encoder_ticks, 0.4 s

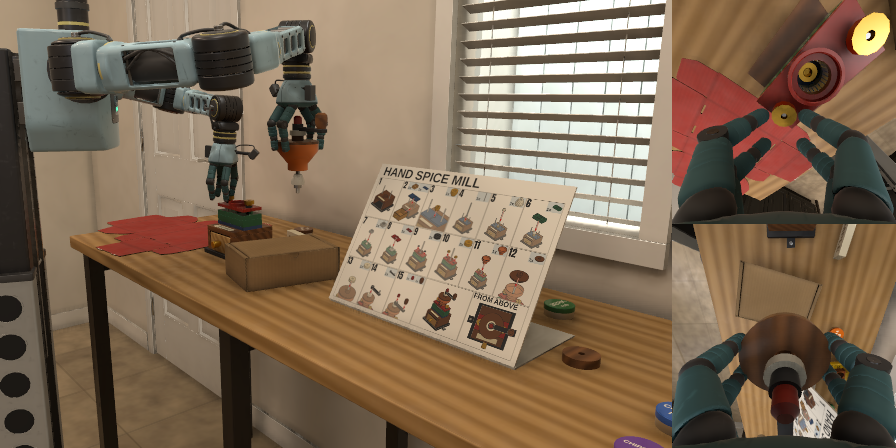R joints 92 40 -79 96 -87 102 -147, 490 -157 302, 0 0 -100, 92 39 0, 76, tips 19 -45 131, 19 47 131, -19 47 131, -19 -45 131. L joints 76 48 -90 121 -100 89 -42, 369 149 150, -8 4 -100, -42 -91 0, 30, tips 18 23 131, 19 -23 131, -19 -22 131, -19 22 131. Torso joints 819. Base. Camera 148 -1403 406, 32 92 -21, 95 -33 1
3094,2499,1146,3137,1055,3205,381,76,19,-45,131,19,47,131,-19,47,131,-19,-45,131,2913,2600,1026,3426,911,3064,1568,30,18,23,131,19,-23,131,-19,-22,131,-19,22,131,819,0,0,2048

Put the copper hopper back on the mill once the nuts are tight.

3095,2499,1147,3138,1055,3206,382,61,18,-17,128,27,5,122,-11,4,122,-16,-5,122,2913,2604,1024,3430,906,3061,1537,19,18,18,131,19,-18,131,-19,-18,131,-19,17,131,819,0,0,2048
